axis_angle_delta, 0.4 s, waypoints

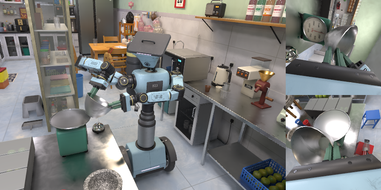R 300 -524 274, 38 -61 -69, -88 -48 -6, 3. L 357 -418 222, 8 -99 -10, 0 -10 99, 13. Camera 1404 -670 780, -84 37 -41, 38 92 4

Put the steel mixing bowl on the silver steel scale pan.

right position: 0.0 0.1 -0.7; rotation: 0.71 0.50 0.50 0.7; gripper: 0.0
left position: -0.1 -0.3 -0.4; rotation: -0.96 0.21 -0.19 0.9; gripper: 0.8
